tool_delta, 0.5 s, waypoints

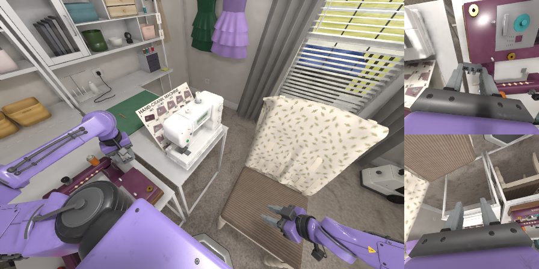R 260 598 127, -40 81 43, -74 0 -67, 40. L -332 506 325, 0 100 1, -80 0 -60, 39. Base. Camera 720, 0 74 68, 100 0 0

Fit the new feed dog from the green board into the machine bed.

R499502499500498500500 L501503500500500500490 B463496640
